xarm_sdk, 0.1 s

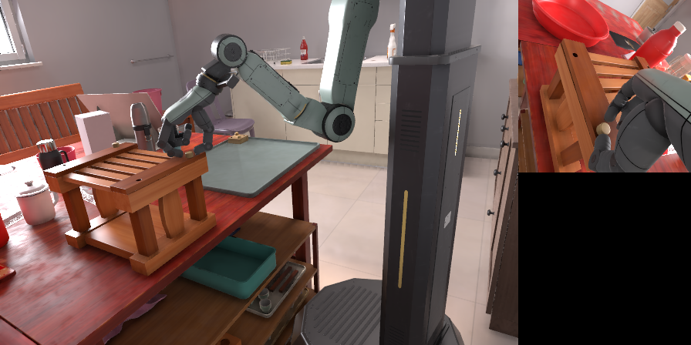R 283 433 208, 1 1 -100, 56 83 1, 11, tips 22 35 128, 24 78 130, 8 52 87, -13 49 78. Base. Camera -409 901 469, 66 -66 -36, -73 -68 -9
arm.set_servo_cartesian([282.7, 433.5, 208.3, 179.2, -0.1, 145.7])
arm.set_gripper_position(81)
arm.move_thumb(22.3, 35.0, 128.0)
arm.move_index(23.6, 77.8, 130.1)
arm.move_middle(8.3, 52.3, 87.3)
arm.move_ring(-13.4, 48.5, 77.8)
base.move(0.0, 0.0, 0.0)

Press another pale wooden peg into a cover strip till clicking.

arm.set_gripper_position(80)
arm.move_thumb(22.4, 34.5, 128.1)
arm.move_index(23.7, 78.0, 130.3)
arm.move_middle(7.9, 52.5, 88.5)
arm.move_ring(-13.4, 48.6, 79.0)
